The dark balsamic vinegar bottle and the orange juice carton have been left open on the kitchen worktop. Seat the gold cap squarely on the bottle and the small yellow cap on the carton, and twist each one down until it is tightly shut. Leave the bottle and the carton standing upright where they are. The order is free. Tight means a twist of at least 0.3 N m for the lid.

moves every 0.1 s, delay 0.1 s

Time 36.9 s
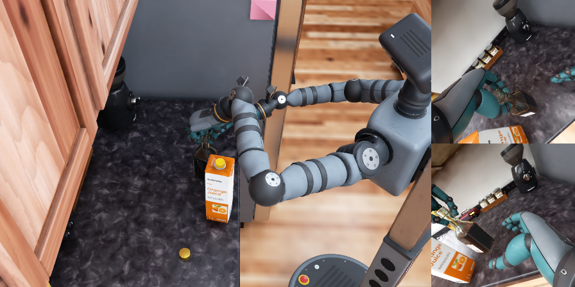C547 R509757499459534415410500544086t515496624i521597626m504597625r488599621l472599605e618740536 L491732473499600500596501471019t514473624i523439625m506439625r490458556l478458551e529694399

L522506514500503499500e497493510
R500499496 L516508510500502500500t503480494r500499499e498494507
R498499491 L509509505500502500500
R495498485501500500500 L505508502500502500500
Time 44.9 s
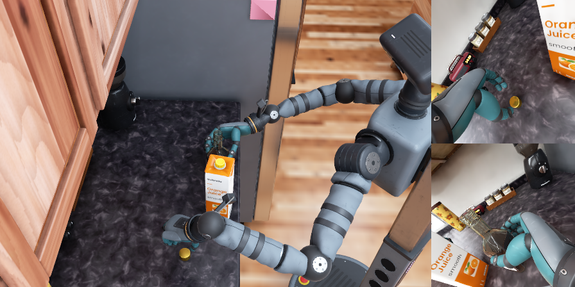C547 R501757482459534416410500544055t515505625i520575626m504575625r487575621l472571609e607734529 L478764407500600500581499441046t515484624i523423625m507422625r490460566l479461560e557734376

L502511500
hold
hold
hold
hold
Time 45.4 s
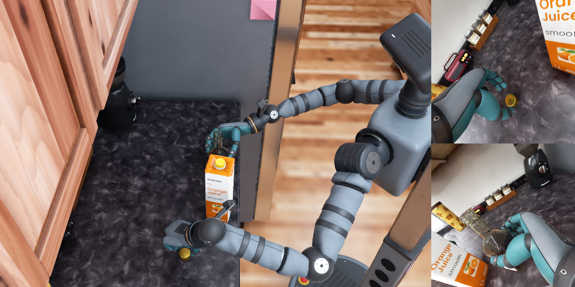C547 R501757482459534416410500544055t515505625i520575626m504575625r487575621l472571609e607734529 L478769407500600500580500440046t515484624i523423625m507422625r490460566l479461560e559736376

hold
L501498500
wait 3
L501507499
L501516498
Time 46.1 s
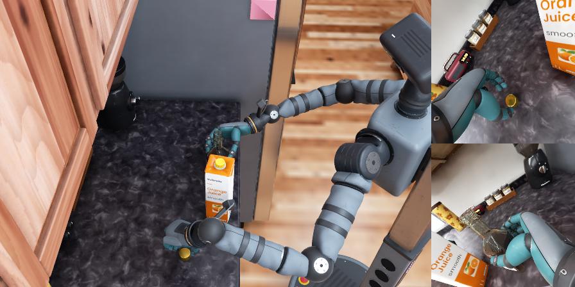C547 R501757482459534416410500544055t515505625i520575626m504575625r487575621l472571609e607734529 L478769407500600500580500440046t515484624i523423625m507422625r490460566l479461560e558736376

L501518499
L501514500
L502509500
L502504500
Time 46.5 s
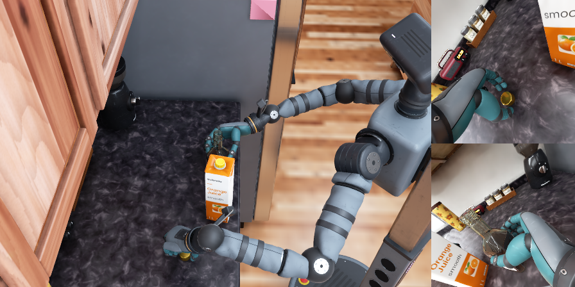C547 R501757482459534416410500544055t515505625i520575626m504575625r487575621l472571609e607734529 L478775406500600500580500440046t515484624i523423625m507422625r490460566l479461560e559738376

L502502500
hold
hold
hold
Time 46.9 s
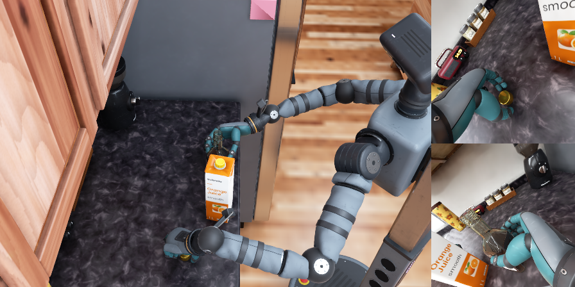C547 R501757482459534416410500544055t515505625i520575626m504575625r487575621l472571609e607734529 L478777406500600500580500440046t515484624i523423625m507422625r490460566l479461560e560738377

Lt500495500i500505500m500505500
hold
Lt500495500m500505500
Lt500496500i500505500m500505500
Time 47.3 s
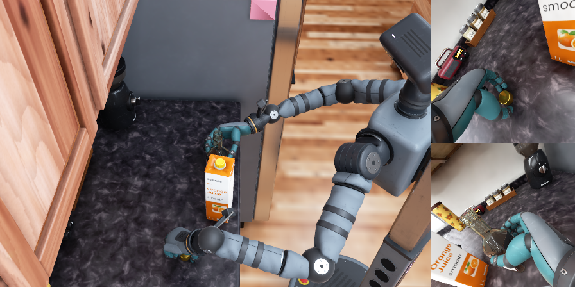C547 R501757482459534416410500544055t515505625i520575626m504575625r487575621l472571609e607734529 L478777406500600500580500440040t515481624i523426625m507426625r490460566l479461560e560738377

Lt500496500m500505500
Lt500496500i500505500m500505500
Lt500496500i500505500m500505500
Lt500495500m500505500
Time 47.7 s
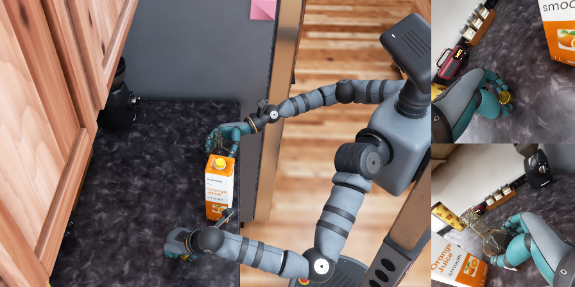C547 R501757482459534416410500544055t515505625i520575626m504575625r487575621l472571609e607734529 L478777406500600500580500440030t515477624i523431625m507431625r490460566l479461560e560738377

Lt499500500i500502500m499500500
Lt500495499m500502499l500500499
Lt501490498i500503499m500504498r500499498l500500497
Lt501487497i499505499m500506498r500500497l501500497
